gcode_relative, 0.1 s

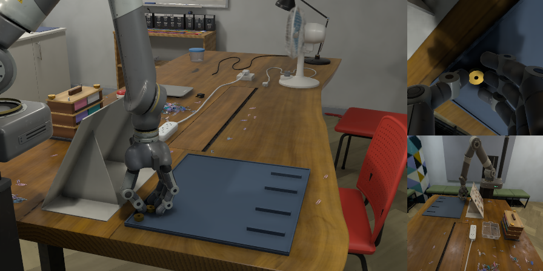R 182 -328 32, 0 0 -100, 70 -71 0, 20, tips 0 -21 174, 30 16 176, 0 23 178, -30 16 176. Base. Camera -765 -787 609, 89 30 -35, 32 -95 0

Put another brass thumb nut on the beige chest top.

G91 G1 X0.0 Y-0.2 Z10.3 A0.0 B0.0 C0.0 S4.9
M100 (index) 0.0 -1.0 -0.1
M100 (middle) 0.0 -1.4 -0.2
M100 (ring) 0.0 -1.0 -0.1
